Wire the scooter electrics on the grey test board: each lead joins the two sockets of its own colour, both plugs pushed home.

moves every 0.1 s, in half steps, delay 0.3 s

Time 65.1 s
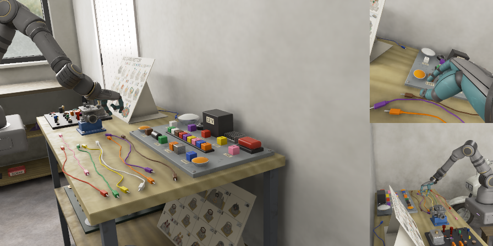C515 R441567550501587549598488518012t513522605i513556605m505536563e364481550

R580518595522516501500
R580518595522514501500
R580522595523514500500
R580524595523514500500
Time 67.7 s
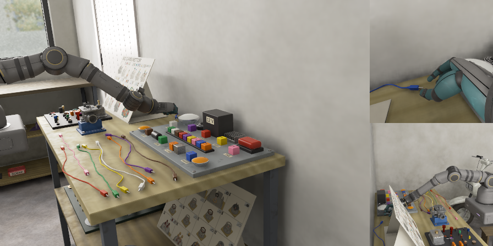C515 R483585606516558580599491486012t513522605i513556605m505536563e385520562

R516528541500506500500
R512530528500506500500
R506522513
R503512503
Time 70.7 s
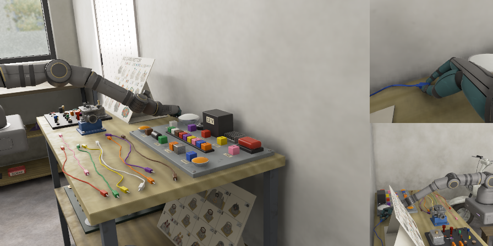C515 R489588613520559579598491482000t514530604i513549605m505537556e386530562

R529426401501496502500
R522432393e510468461
R514440387499498503500e508468463
R504448384499498503500
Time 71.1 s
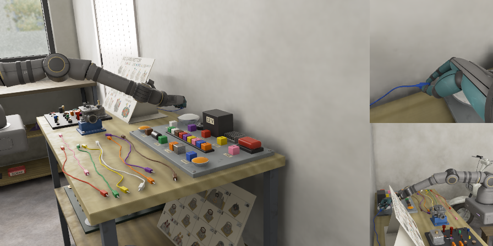C515 R495574598518559579598492484000t513530604i513549605m505537556e388524555

R497454382501496502500
R488462381501496502500t501506498m500500499
R481470379
R472476378501498502500
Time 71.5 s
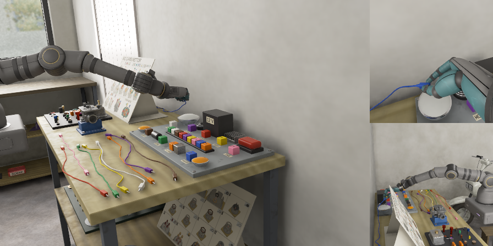C515 R497564576515559579599494486000t513530604i513549605m505537556e389517547

R466484378501496502500
R457492382
R451500384501496502500e493480460
R444508388
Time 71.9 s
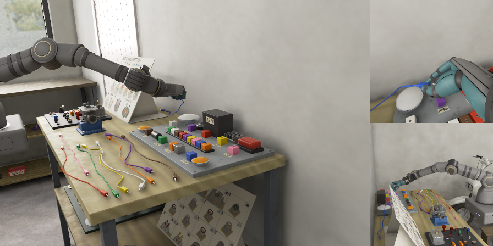C515 R493559553513559580599495487000t514530604i513549605m505537555e389511538

R439516392499496504500t501507498i501493498
R432524397t501509497i501492497m500501499
R428530402t501507498i501493498
R422538411501496502500t501509497i501492498m500501498
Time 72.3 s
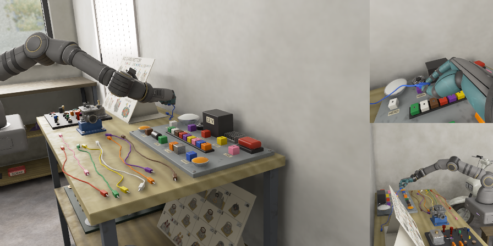C515 R483561532511559580599496489000t514530604i513549605m505537555e387507530

R420544416t501510496i501491497
R416552423501496504500t500509497i501492497e496510465
R413558433t500507498i501494498e498514469
R411566444499496504500t500506498m500500501e498516469
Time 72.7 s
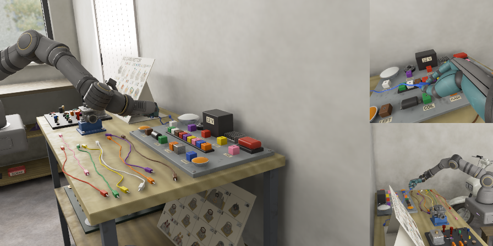C515 R468567514509559580600497491000t515531604i513549605m505538553e385506522

R411568452t500508498i501493498e500520468
R420568464501496502500t500506498i501495498
R430566476m500499501
R449552488
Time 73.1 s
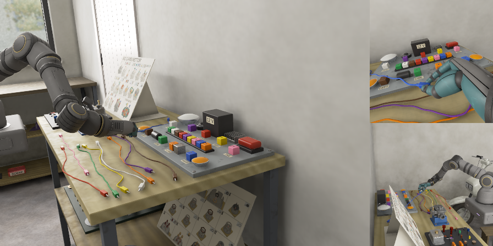C515 R452579502506559580600499493001t515530604i513549605m505538554e385508516

R465538495499498503500
R480524498
R489516500
hold
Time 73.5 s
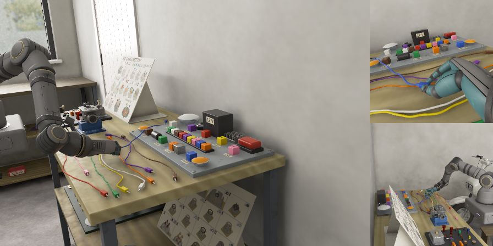C515 R441590499505559581600499494000t515530604i513549605m505537555e385512512

hold
hold
R500500500
hold
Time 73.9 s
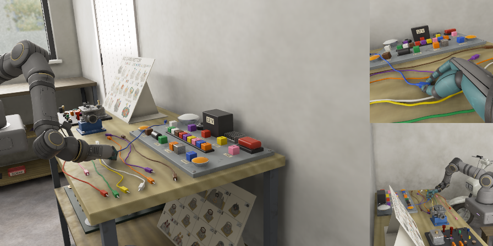C515 R439592499504559580600500494000t515530604i513549605m505537555e385513512

hold
R501500502
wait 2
R501500502t500503499i500497499
Rt500501500i500499500
Rt500499500i500501500
Rt500498500i500502500
Rt500498500i500502500
Rt500497500i500503500
Rt500495500i500504500m500499502
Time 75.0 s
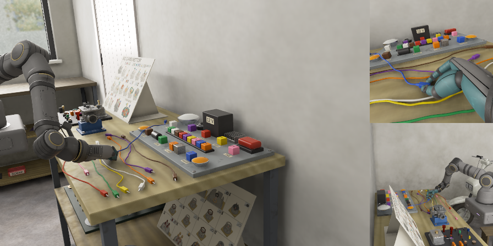C515 R439592499504559580600500494002t515529604i513550605m505537555e385513512

Rt499495500i500504500m500498503
Rm500500506
Rt499498500
Rt499499500m500501504
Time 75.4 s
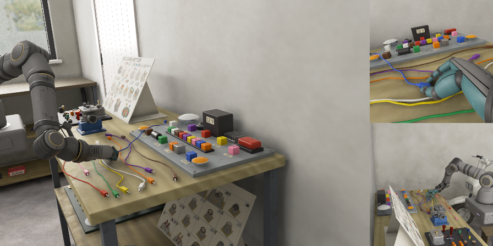C515 R439592499504559580600500494007t514525604i513554605m505537555e385513512

Rt499499500i499501500
R499496498m500500502
R499492492
R502478487
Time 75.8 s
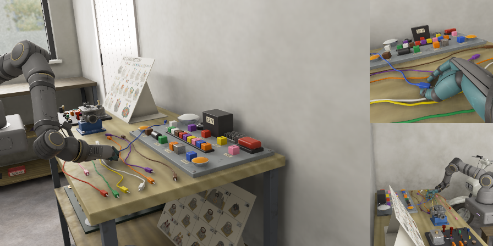C515 R439592499504559580600500494011t513523604i513556605m506537561e385513512

R503460484
R507440495
R515424518500502500500
R524418551500504500500e488436551
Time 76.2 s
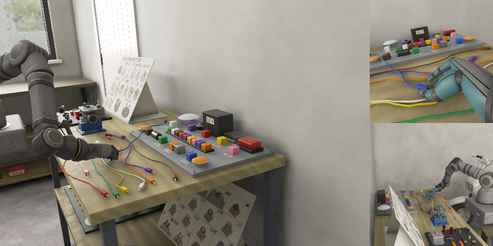C515 R440588497504559580600500494012t513522604i512557605m506536562e384512511

R531424578500504500500e484434565
R536436598500504500500e482438570
R537448608500504500500e477444567
R539458613500504500500e476452565
